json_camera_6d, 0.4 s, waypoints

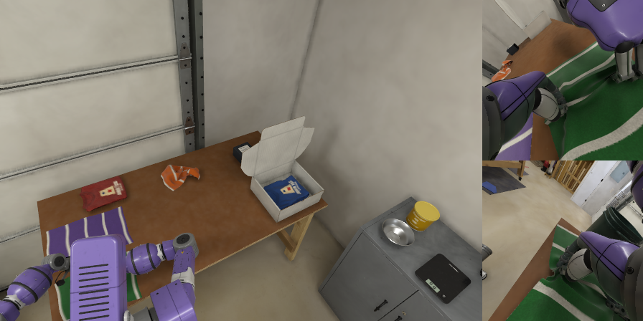R -608 626 1261, -8 71 70, -86 31 -41, 0, tips 13 47 121, 21 55 125, 4 56 125, -13 52 122. L -687 533 1346, -7 70 71, -86 32 -40, 0, tips 17 -48 120, 19 -59 125, 4 -52 123, -13 -53 122. Base. Camera 1390, 8 -71 -70
{"right": {"position": [-0.608, 0.626, 1.261], "rotation": [0.510, 0.636, -0.579, -0.856, 0.310, -0.412], "gripper": 0.000, "thumb": [0.013, 0.047, 0.121], "index": [0.021, 0.055, 0.125], "middle": [0.004, 0.056, 0.125], "ring": [-0.013, 0.052, 0.122]}, "left": {"position": [-0.687, 0.533, 1.346], "rotation": [0.508, 0.635, -0.582, -0.858, 0.316, -0.405], "gripper": 0.000, "thumb": [0.017, -0.048, 0.120], "index": [0.019, -0.059, 0.125], "middle": [0.004, -0.052, 0.123], "ring": [-0.013, -0.053, 0.122]}, "base": [0.000, 0.000, 0.000]}

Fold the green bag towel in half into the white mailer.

{"right": {"position": [-0.605, 0.604, 1.239], "rotation": [0.501, 0.638, -0.585, -0.862, 0.309, -0.402], "gripper": 0.000, "thumb": [0.020, 0.075, 0.105], "index": [0.019, 0.033, 0.115], "middle": [0.005, 0.043, 0.119], "ring": [-0.013, 0.051, 0.122]}, "left": {"position": [-0.688, 0.512, 1.325], "rotation": [0.504, 0.630, -0.591, -0.861, 0.307, -0.406], "gripper": 0.000, "thumb": [0.020, -0.074, 0.104], "index": [0.020, -0.036, 0.115], "middle": [0.004, -0.047, 0.120], "ring": [-0.013, -0.052, 0.122]}, "base": [0.000, 0.000, 0.000]}
